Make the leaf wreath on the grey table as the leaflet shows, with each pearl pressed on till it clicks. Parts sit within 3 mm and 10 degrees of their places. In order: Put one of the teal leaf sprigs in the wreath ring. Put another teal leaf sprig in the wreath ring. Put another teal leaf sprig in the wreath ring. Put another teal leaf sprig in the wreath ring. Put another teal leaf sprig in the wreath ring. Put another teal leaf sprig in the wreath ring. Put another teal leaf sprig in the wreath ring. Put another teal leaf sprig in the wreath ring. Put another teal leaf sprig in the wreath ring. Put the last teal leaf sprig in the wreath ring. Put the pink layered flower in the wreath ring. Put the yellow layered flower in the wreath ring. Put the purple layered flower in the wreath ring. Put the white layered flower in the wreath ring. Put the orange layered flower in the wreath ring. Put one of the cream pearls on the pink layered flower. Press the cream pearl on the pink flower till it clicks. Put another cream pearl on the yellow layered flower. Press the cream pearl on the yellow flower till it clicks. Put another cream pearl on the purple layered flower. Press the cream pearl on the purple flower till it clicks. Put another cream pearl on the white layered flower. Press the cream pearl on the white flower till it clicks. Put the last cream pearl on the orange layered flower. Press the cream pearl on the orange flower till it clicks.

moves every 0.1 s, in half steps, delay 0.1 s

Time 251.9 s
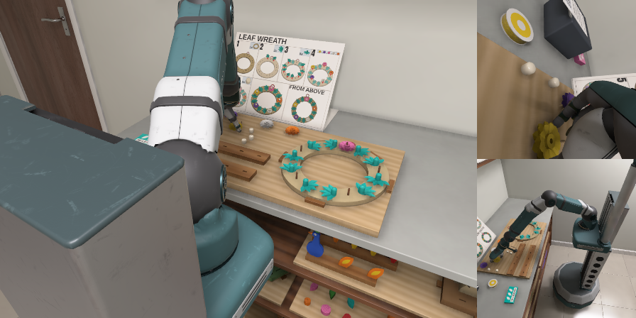C534 R489641517532594512466500594031t514514625i515577626m506544574e481532419

Rt501502500i501497500
Rt501507499i501494499m500500497
hold
Rt501508499i501492499m500500497
Rm500500497
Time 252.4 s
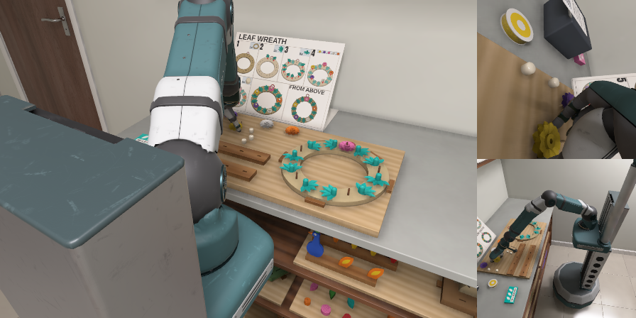C534 R489641517532594512466500594029t515516624i515576625m506544571e481532419

Rm500500497
Rm500500497
R500498500
R500490500m500500497
R502474499
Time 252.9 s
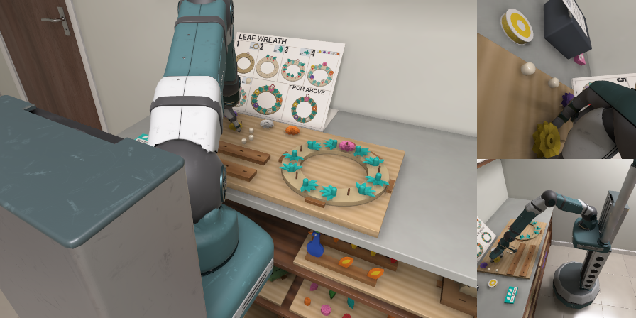C534 R489640517532594511466500594029t515516624i515576625m506544567e481531418

R501454497
R511448488500502500500m500501498
R529454474499508503500
R555468452499516506500
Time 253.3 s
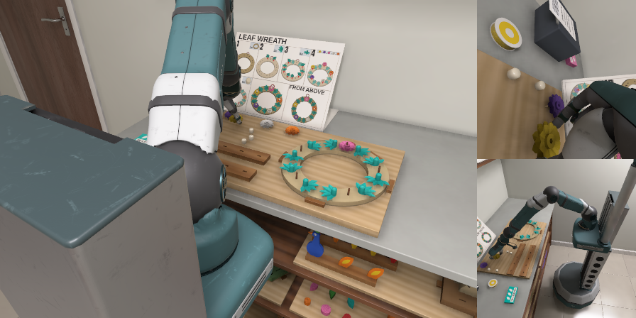C534 R493630513531595510469500595029t515516624i515576625m506545564e482524414

R581484431497522507500
R598496415497528507500
R605502408498530508500
R608504406498532508500
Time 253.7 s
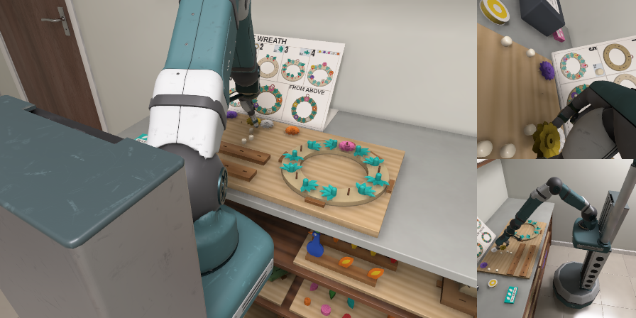C534 R512629494527596504489499599029t515516624i515576625m506545564e490515406

R612506404498534508500
R609504408498534508500
R603504412500532507500
R583504429499526506500
